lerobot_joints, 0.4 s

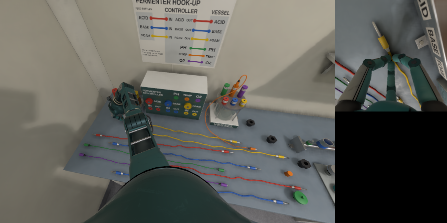R joints -22 56 34 43 -87 93, 579 287 17, -1 5 -100, 30 -95 -5, 6, tips 0 -10 154, 11 6 154, -9 5 154. Torso joints 657. Base. Camera 103 -3 695, 62 0 -79, -1 -100 0
{"j1.pos": -21.8, "j2.pos": 55.7, "j3.pos": 34.1, "j4.pos": 42.8, "j5.pos": -86.7, "j6.pos": 92.7, "grip.pos": 4, "thumb_x.pos": 0.0, "thumb_y.pos": -9.6, "thumb_z.pos": 154.3, "index_x.pos": 11.1, "index_y.pos": 6.4, "index_z.pos": 153.9, "middle_x.pos": -9.5, "middle_y.pos": 5.5, "middle_z.pos": 153.8, "t1.pos": 657.3, "forward.pos": 0.0, "left.pos": 0.0, "turn_left.pos": 0.0}

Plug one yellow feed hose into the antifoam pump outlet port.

{"j1.pos": -21.8, "j2.pos": 56.7, "j3.pos": 30.3, "j4.pos": 43.1, "j5.pos": -85.1, "j6.pos": 91.1, "grip.pos": 0, "thumb_x.pos": 0.0, "thumb_y.pos": -4.7, "thumb_z.pos": 152.3, "index_x.pos": 9.3, "index_y.pos": 5.5, "index_z.pos": 152.4, "middle_x.pos": -4.4, "middle_y.pos": 2.3, "middle_z.pos": 152.6, "t1.pos": 656.8, "forward.pos": 0.0, "left.pos": 0.0, "turn_left.pos": 0.0}
